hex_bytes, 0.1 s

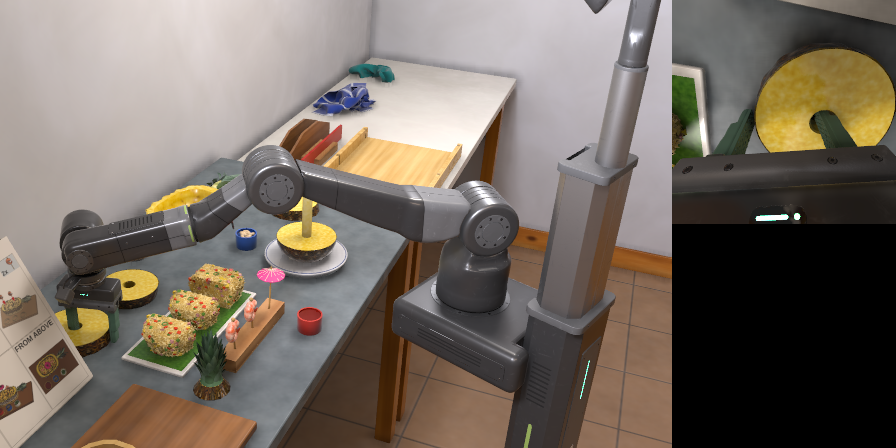R -439 943 1279, 0 100 0, -99 0 11, 69. Base. Camera 1807, 2 47 88, 100 -4 0

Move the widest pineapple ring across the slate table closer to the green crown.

8007FC7FC800800800608800800800
